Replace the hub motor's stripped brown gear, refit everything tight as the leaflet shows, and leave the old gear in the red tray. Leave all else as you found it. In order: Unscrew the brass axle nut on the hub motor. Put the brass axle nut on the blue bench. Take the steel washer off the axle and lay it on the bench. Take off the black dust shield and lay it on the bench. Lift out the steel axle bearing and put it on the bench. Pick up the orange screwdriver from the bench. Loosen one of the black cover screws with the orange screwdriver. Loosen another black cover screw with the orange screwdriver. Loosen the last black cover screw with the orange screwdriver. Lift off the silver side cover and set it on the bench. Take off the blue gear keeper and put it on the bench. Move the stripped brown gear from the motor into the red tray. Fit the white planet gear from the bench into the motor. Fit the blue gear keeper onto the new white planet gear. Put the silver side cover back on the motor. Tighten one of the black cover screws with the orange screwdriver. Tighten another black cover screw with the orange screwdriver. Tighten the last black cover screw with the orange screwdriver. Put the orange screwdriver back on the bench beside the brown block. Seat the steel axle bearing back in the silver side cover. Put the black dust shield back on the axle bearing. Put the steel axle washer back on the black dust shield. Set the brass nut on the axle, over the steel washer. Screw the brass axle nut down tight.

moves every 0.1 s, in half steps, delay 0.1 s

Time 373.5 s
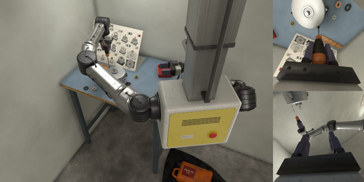C544 R528728536400500490510500400056e645753508 L444715575500600500400500494029e431680495

L499500499500376500500e500496500
L499500499500376500500
L499498499500376500500
L499500499500380500500e500494500
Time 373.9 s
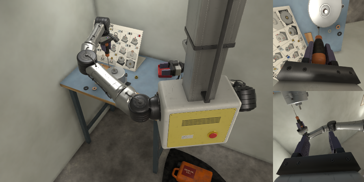C544 R528728536400500490510500400056e645753508 L443715575500600500442500418029e431680495

L500500500500398500500
L500500500501422499500
L500506500501456499500
L499512499500492500500
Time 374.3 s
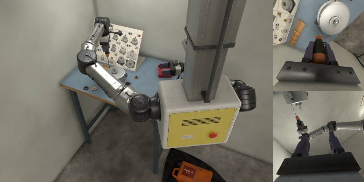C544 R528728536400500490510500400056e645753508 L443715575500600500506500400029e430680494

L500510500499546501500
L501506501500592500500e500504500
L501506501500616500500
L500506500500622500500
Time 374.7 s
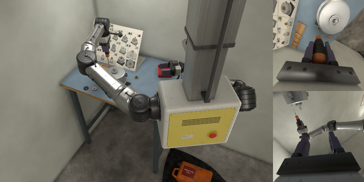C544 R528728536400500490510500400056e645753508 L443716575500600500466500406029e430680495

L500504500500622500500e500502500
L501504501500620500500
L501504501500620500500
L501504501501622501500e500504500
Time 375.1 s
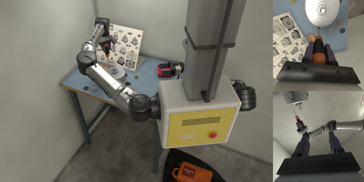C544 R528728536400500490510500400056e645753508 L443716575500600500406500465029e431681495

L501504499501622501500
L501504499500622500500
L500504500500622500500e499504499
L500504500500620500500
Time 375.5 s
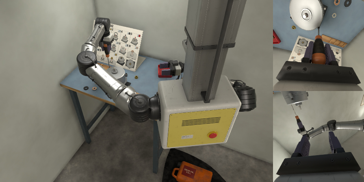C544 R528728536400500490510500400056e645753508 L444716575500600500413500549029e431682495

L501504499501620501500
L501504499501622501500e497502497
L501504499500622500500
L499504499500620500500
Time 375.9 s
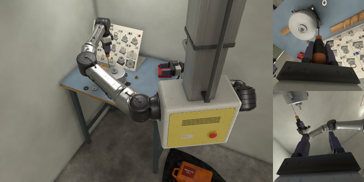C544 R528728536400500490510500400056e645753508 L444716575500600500481500598029e430682495

L499504499500620500500e499504499
L499504499501622499500
L499504499500622500500
L499504499500622500500e499502499
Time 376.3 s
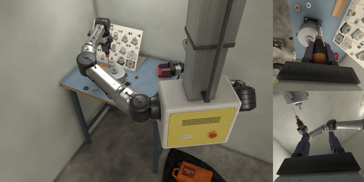C544 R528728536400500490510500400056e645753508 L444716574500600500562500578029e430683495

L500504500500622500500
L499504499500614500500
L500504500500572500500
hold
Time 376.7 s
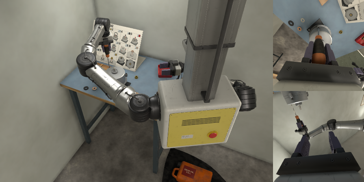C544 R528728536400500490510500400056e645753508 L443716574500600500600500509029e430684495

L501504499500506500500
hold
hold
L500498500500498500500
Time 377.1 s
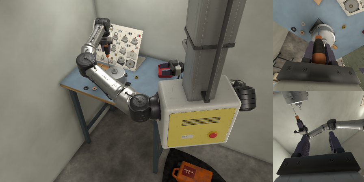C544 R528728536400500490510500400056e645753508 L443716574500600500600500503029e430684495

L500492500500488500500
L500490500500446500500e501488496
L501494501500404500500e501488496
L501498501500382500500
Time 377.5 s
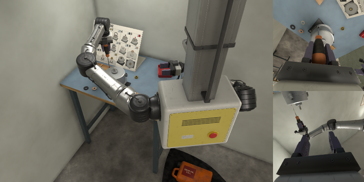C544 R528728536400500490510500400056e645753508 L443715574500600500596500529029e430682495

L501500501500376500500
L501500501500376500500e501496501
L501500501500376500500
L500498503500378500500
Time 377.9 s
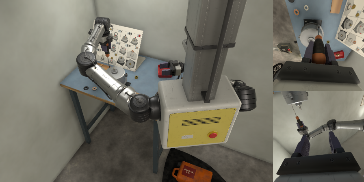C544 R528728536400500490510500400056e645753508 L444715574500600500538500593029e430682495

L500498503500376500500e503498503
L499498501500376500500
L499500501500376500500e501492499
L499500501500376500500
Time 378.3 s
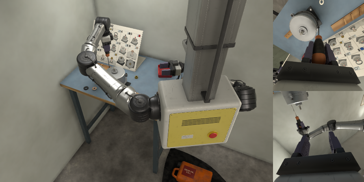C544 R528728536400500490510500400056e645753508 L444715575500600500442500582029e431682495

L500498500500376500500
L499500499500376500500e500496500
L497500500500374500500
L497500500500376500500
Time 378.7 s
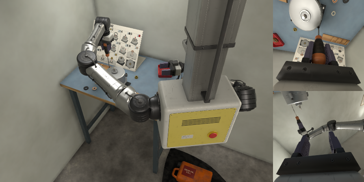C544 R528728536400500490510500400056e645753508 L444715575500600500401500516029e431681495

L497500500500378500500e500494497
L499500499500376500500
L499498499501376499500
L499500499501376499500e497498497
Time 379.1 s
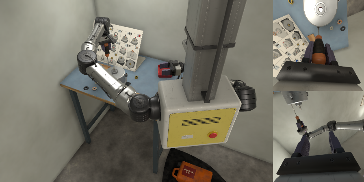C544 R528728536400500490510500400056e645753508 L443715575500600500433500426029e431680495

L499500499500378500500
L500498500500398500500
L500500500500422500500e500494497
L500508500500456500500
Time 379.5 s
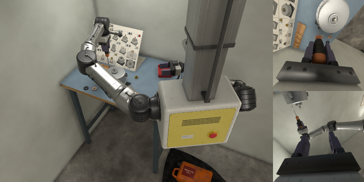C544 R528728536400500490510500400056e645753508 L443715575500600500495500400029e431679495

L500512500500492500500
L500510500500546500500
L500506500500592500500
L501506501500614500500e500506500
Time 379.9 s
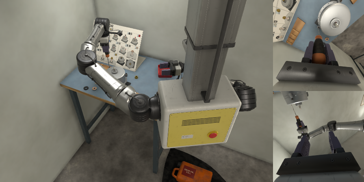C544 R528728536400500490510500400056e645753508 L443716575500600500486500401029e430680495

L501504501500620500500
L501504501500622500500
L500504500500622500500e500502500
L501504499500620500500
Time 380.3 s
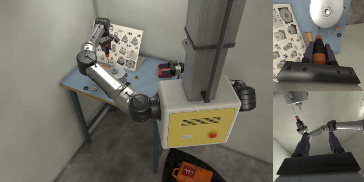C544 R528728536400500490510500400056e645753508 L443716575500600500416500446029e431681495

L501504499500620500500
L503504500501620501500
L503504500500620500500e501500501
L500504500500622500500
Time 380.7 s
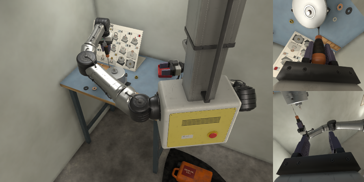C544 R528728536400500490510500400056e645753508 L444716575500600500404500529029e431682495

L500504500500622500500
L501504499501622501500
L501504499501622501500e497502497
L500504497501620501500
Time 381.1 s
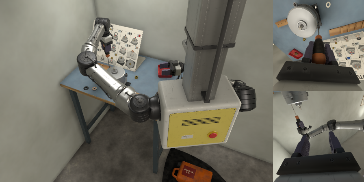C544 R528728536400500490510500400056e645753508 L444716575500600500461500592029e430682495

L499504499501620501500
L499504499501620501500e497502497
L499504499500620500500
L499504499500620500500
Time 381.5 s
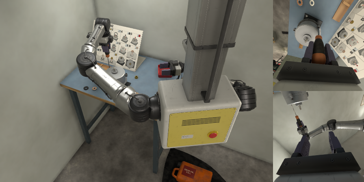C544 R528728536400500490510500400056e645753508 L444716574500600500544500590029e430683495

L499504499501620501500e497504500
L499504499501622501500
L499504501500614500500
L499504501500574500500
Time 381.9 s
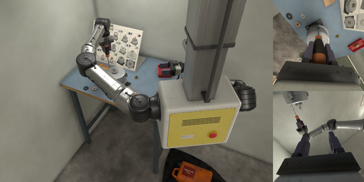C544 R528728536400500490510500400056e645753508 L444716574500600500597500525029e430684495

L500504500
hold
hold
L500498500e500492497
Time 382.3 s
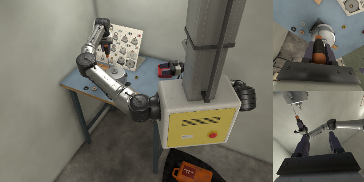C544 R528728536400500490510500400056e645753508 L443716574500600500600500503029e430684495

L500492500500488500500
L501490501500446500500
L501494501500404500500
L501498501500382500500e501494501
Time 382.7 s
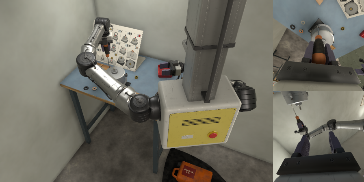C544 R528728536400500490510500400056e645753508 L444715574500600500596500529029e430683495

L501500501500376500500
L501498501500376500500
L501500501500376500500e501494501
L501500501500376500500
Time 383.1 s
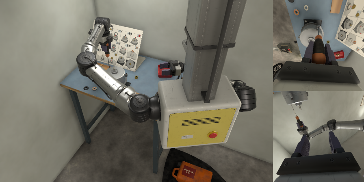C544 R528728536400500490510500400056e645753508 L444715574500600500538500592029e430682495

L500498503500376500500
L499500501500376500500
L499500501500376500500e501496501
L499500501500378500500
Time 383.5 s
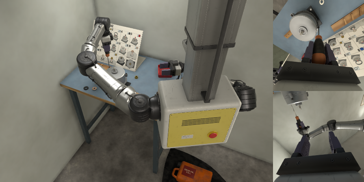C544 R528728536400500490510500400056e645753508 L444715575500600500442500581029e431682495

L499498501500378500500e501494499
L497500500499376499500
L499498499500376500500e500492497
L499500499500376500500
